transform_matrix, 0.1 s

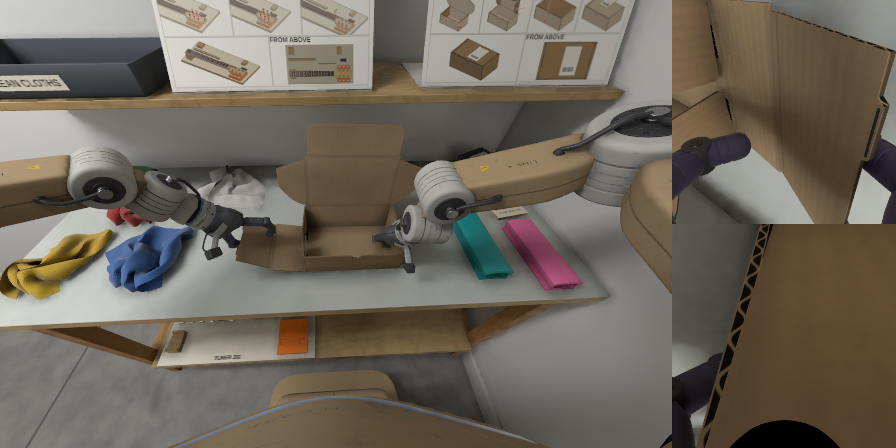R 472 -172 811, 51 0 -86, 0 100 0, 4, tips 0 -14 131, 0 7 128. L 454 161 855, 19 -55 -82, -3 83 -56, 37, tips 0 25 130, 0 -28 130. Base. Head -3 49. Camera 105 -3 1308, 65 -3 -75, -5 -100 0
right matrix: -0.861 0.000 0.508 0.472 0.001 1.000 0.002 -0.172 -0.508 0.003 -0.861 0.811; gripper: 0.004; thumb: 0.000 -0.014 0.131; index: 0.000 0.007 0.128
left matrix: -0.982 -0.027 0.187 0.454 -0.127 0.827 -0.548 0.161 -0.140 -0.562 -0.815 0.855; gripper: 0.037; thumb: 0.000 0.025 0.130; index: 0.000 -0.028 0.130
base: 0.000 0.000 0.000
head: -0.051 0.852

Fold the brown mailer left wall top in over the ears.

right matrix: -0.860 0.001 0.510 0.472 0.001 1.000 0.000 -0.171 -0.510 0.001 -0.860 0.811; gripper: 0.000; thumb: 0.000 0.001 0.121; index: 0.000 -0.010 0.117
left matrix: -0.983 -0.029 0.184 0.455 -0.111 0.885 -0.453 0.133 -0.149 -0.465 -0.873 0.869; thumb: 0.000 0.026 0.130
